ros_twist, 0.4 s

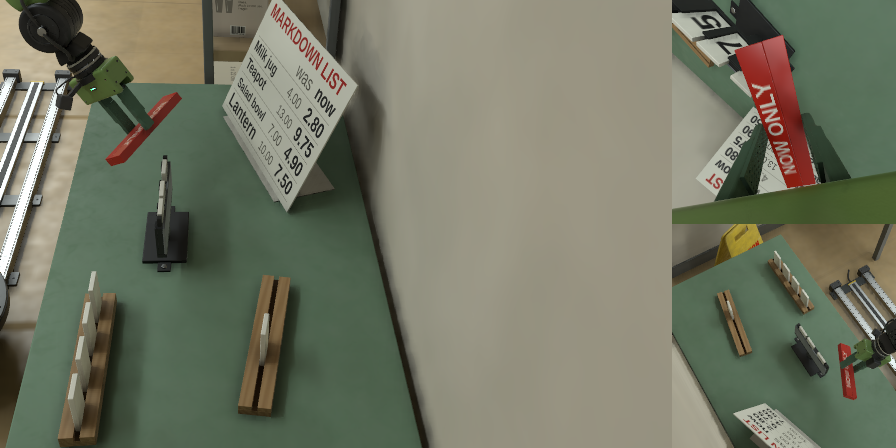R 716 143 155, 57 16 -81, -82 10 -56, 44. Base. Camera 1453 -787 937, -25 72 -65, 91 40 9

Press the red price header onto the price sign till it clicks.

twist: {linear: {x: 0.059, y: -0.067, z: 0.040}, angular: {x: -0.01, y: -0.64, z: 0.33}}
gripper: {position: 0.034}
cmd_vel: {linear: {x: 0.000, y: 0.000}, angular: {z: 0.000}}
